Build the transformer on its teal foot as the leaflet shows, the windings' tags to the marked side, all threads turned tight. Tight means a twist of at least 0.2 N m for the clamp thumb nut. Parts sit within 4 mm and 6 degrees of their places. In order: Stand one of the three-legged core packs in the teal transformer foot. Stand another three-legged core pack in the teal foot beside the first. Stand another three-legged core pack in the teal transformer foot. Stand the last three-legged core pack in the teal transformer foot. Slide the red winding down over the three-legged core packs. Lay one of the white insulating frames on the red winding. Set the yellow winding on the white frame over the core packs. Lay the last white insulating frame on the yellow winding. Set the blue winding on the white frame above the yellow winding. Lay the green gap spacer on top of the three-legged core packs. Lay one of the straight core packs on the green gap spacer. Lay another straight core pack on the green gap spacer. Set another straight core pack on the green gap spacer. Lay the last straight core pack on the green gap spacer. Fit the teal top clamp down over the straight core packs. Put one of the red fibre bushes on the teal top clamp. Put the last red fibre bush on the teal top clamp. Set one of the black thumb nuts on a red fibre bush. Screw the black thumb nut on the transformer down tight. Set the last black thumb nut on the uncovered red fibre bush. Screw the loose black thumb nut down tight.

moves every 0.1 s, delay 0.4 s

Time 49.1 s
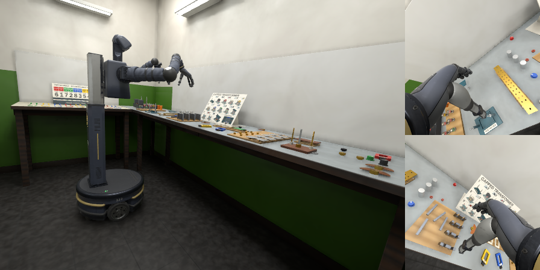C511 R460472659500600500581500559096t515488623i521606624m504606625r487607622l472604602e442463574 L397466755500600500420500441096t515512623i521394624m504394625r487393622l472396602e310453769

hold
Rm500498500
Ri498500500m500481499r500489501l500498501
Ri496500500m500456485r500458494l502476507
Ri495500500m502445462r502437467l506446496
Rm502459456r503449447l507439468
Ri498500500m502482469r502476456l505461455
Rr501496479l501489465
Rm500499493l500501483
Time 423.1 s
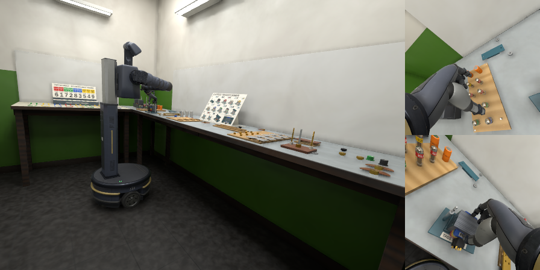C511 R363528776501600501570499571033t515513624i515579626m506544574r490540566l478539560e413476715 L342496825500600500435500424062t515505625i515401626m506456574r490460566l479461560e247464796

Rt501511499i501489498m500500497r500500497l501500497
Rt500503500i500501500m500499500r500500501l501500500
Rm500500502r500500501l500500501
Rm500500502
Rt500503500
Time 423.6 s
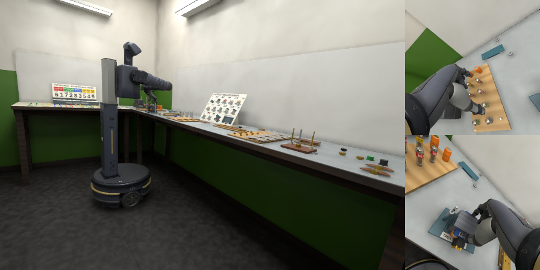C511 R363528776501600501570499571029t515515624i515576625m506543573r490540565l479539559e413476715 L342496825500600500435500424062t515505625i515401626m506456574r490460566l479461560e247464796

Rt500503500
R501500500t500504500
R501500501
R501500501
R501500501
hold
Rt501504499
hold
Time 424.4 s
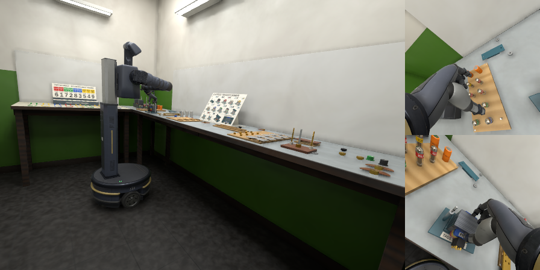C511 R363528776501600501570499571029t515516625i515577626m506544574r490540566l479539560e413476715 L342496825500600500435500424062t515505625i515401626m506456574r490460566l479461560e247464796

Ri500499499
hold
Rt500503500i500498500
hold
hold
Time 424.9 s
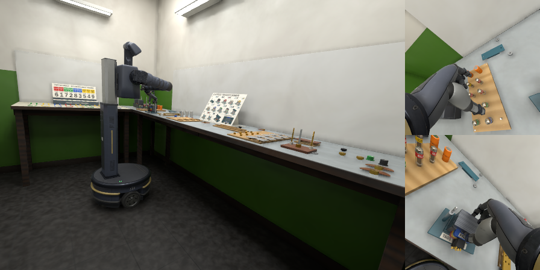C511 R363528776501600501570499571029t515517624i515578625m506544574r490540566l479539560e414476715 L342496825500600500435500424062t515505625i515401626m506456574r490460566l479461560e247464796

Ri500497500
R500500499
hold
R499500499
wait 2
Ri500496499
hold
Rt499502499
hold
Rt499502500i500496500
hold
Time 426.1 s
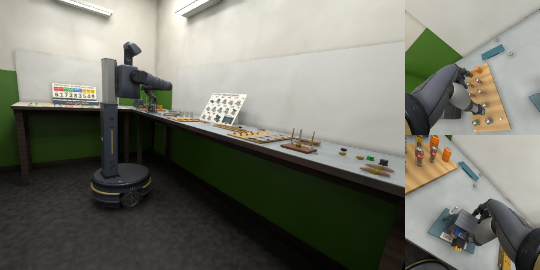C511 R363528776501600501570499571028t515517624i515577625m506544574r490540566l479539560e413476715 L342496825500600500435500424062t515505625i515401626m506456574r490460566l479461560e247464796

Ri500495500
Rt500502500
R500500499
Ri501495500
hold
R499500498
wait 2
Rt501502500
hold
Ri501495499
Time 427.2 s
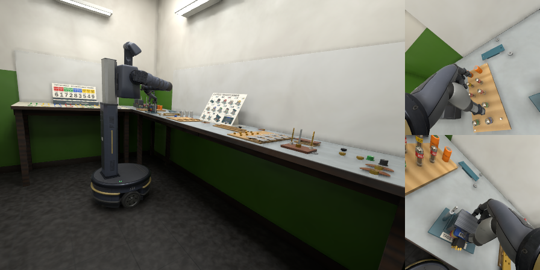C511 R363528775501600501570499571028t515517624i515577626m506544574r490540566l479539560e413476715 L342496825500600500435500424062t515505625i515401626m506456574r490460566l479461560e247464796

hold
hold
Ri500495499
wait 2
Lm500500501
Rt500503499i500495500 Lt500502500i503498500m499499512
Lt500504499i506495499m499487533
Lt501506499i507494499m499457547
Li506496499m501443537
Rt500503500 Lm501452517
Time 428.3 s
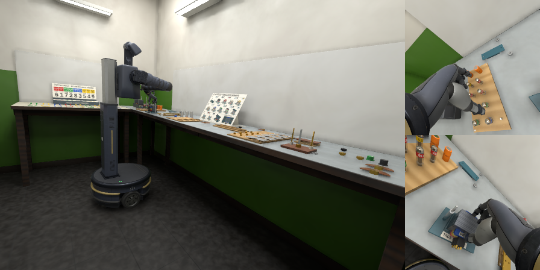C511 R362528775501600501570499571028t515517625i515576625m506544574r490540566l479539560e413476715 L342496825500600500435500424062t515506625i515401626m506457575r490460566l479461560e247464796

Lm501474502
hold
hold
hold
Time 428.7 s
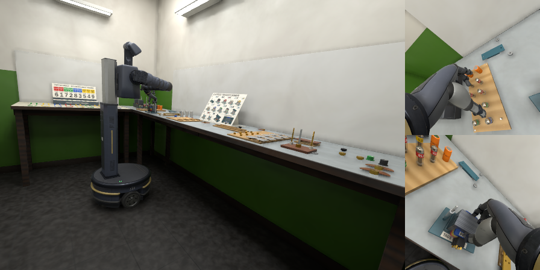C511 R362528775501600501570499571028t515517624i515576625m506544574r490540566l479539560e413476715 L342496825500600500435500424094t515511623i523395624m505410626r490460566l479461560e247464796

Rt500496500i501503500 L507500502500501500500t499491501i500508501m500508500
R500499500t500495500i501504500 L516500506500502500500i500512501m500512500
R500493500t500494500i501504500 L531500512500503500500t500492501i500508501m500511500
R500484500i500503500 L544500518500504500500t500494500i500504500m500505500
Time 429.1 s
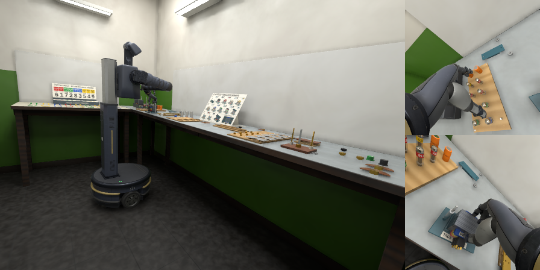C511 R362528775501600501570499571028t515517624i515576625m506544574r490540566l479539560e413476715 L342496825500600500435500424096t516512623i524394624m506394625r490460566l479461560e247464796

R501471500t500498500i499503500 L556500522501505500500t500496501i500501500m500501500
R502459499e503469501 L562499524501506500500t500492501i500504500m500502500r500500498l500499498
R508449495500501500500e508445496 L564499525501507499500t500499500i500499500m500501500r499500500l500500499e565511518
R516447490e512430487 L564500525501507499500t500495500i500501500m500503500r500500499l500500499e563504512
